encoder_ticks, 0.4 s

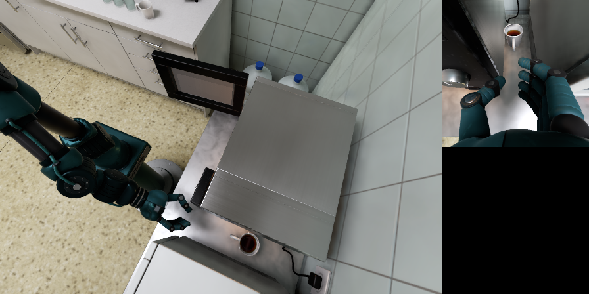R joints 118 3 141 -23 -15 67, -91 -483 1037, 0 -82 -57, -100 0 0, 22, tips 0 -27 144, 35 13 146, 12 13 146, -12 13 146, -35 13 146. Camera -60 -609 1752, 32 14 -94, 39 -92 0
3390,2077,3657,1783,1883,2811,22,0,-27,144,35,13,146,12,13,146,-12,13,146,-35,13,146

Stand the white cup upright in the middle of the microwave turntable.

3390,2077,3657,1783,1883,2811,8,0,-20,144,35,5,147,12,5,147,-12,5,147,-35,5,147
